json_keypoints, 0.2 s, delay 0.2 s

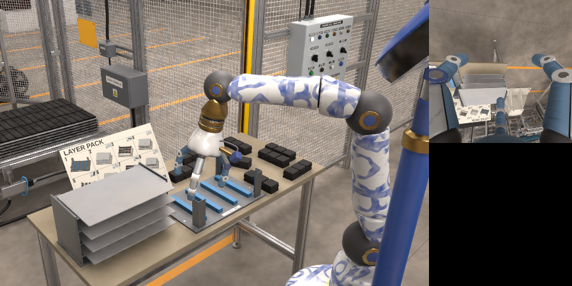R 401 250 1231, 12 17 -98, 37 91 20, 116, tips 0 -67 147, 57 33 147, -57 33 147. Base. Camera -300 846 1773, 66 -62 -43, -68 -74 1
{"arm": {"points": [386.5, 229.7, 1348.1, 376.4, 188.3, 1217.0, 426.6, 311.6, 1244.7], "thumb": [0.0, -66.8, 147.0], "index": [56.7, 32.8, 147.1], "middle": [-56.7, 32.7, 147.1]}, "base": [0.0, 0.0, 0.000]}

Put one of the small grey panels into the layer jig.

{"arm": {"points": [436.7, 235.6, 1287.6, 437.3, 239.9, 1156.0, 510.3, 304.3, 1202.9], "thumb": [0.0, -55.7, 147.0], "index": [42.1, 24.1, 147.0], "middle": [-42.1, 24.1, 147.0]}, "base": [-0.3, 0.1, 0.000]}
